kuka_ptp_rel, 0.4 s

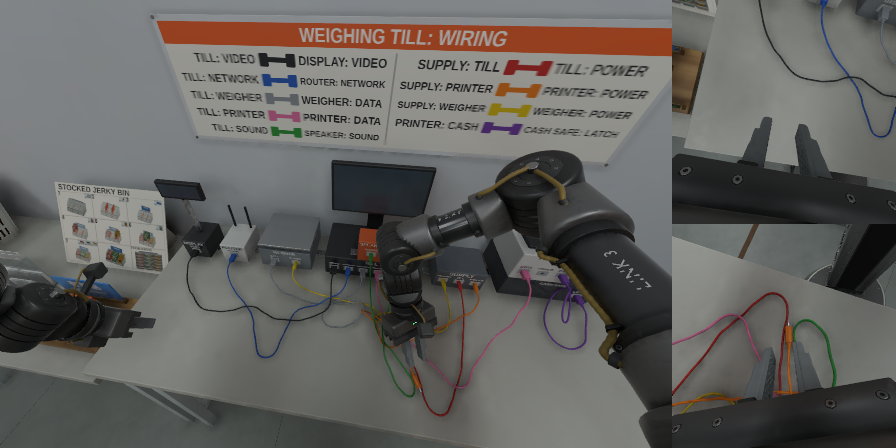R joints 91 10 -127 102 -68 21 151, 367 -181 69, -45 -22 -87, -44 90 0, 22. L joints 100 82 -118 133 -54 -26 -58, 411 428 150, 42 -7 -90, -17 -99 0, 30. Torso joints 787. Base. Head 0 42. Camera 134 0 689, 74 0 -67, 0 -100 0

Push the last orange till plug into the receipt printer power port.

R: PTP_REL {A1 -2.25, A2 2.95, A3 1.45, A4 -1.38, A5 1.27, A6 -0.18, A7 5.41}
L: PTP_REL {A1 0.01, A2 -0.03, A3 0.00, A4 0.05, A5 -0.04, A6 -0.04, A7 0.08}
